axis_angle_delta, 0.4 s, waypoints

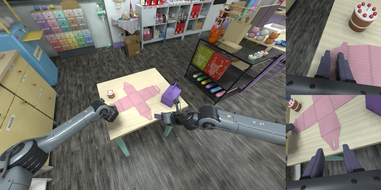R 535 -149 94, 56 44 -71, 26 -90 -35, 44. L 671 194 18, 65 29 -70, 41 -91 0, 17. Base. Camera 236 -9 669, 64 -8 -77, -12 -99 0

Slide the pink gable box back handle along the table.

right position: 0.0 0.0 0.0
left position: 0.0 0.0 -0.2; rotation: 0.11 0.99 0.00 0.5; gripper: 0.0
base: 0.0 0.0 0.0
